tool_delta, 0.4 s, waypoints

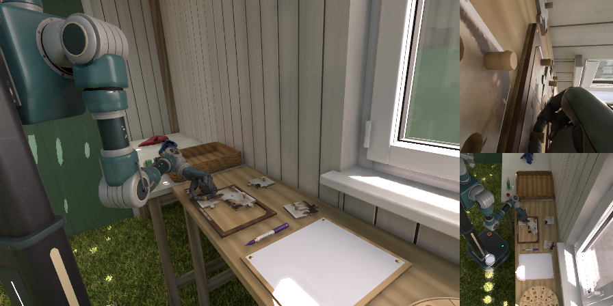R -122 404 736, 16 68 -71, 99 -11 12, 1, tips 18 34 106, 19 56 108, 7 44 64, -10 42 57, -21 41 52. Base. Camera 422, -3 30 95, 100 9 0

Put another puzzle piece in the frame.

R494501495500501500515t500489501i498511500m500500505r500498503l500499502 B500500500
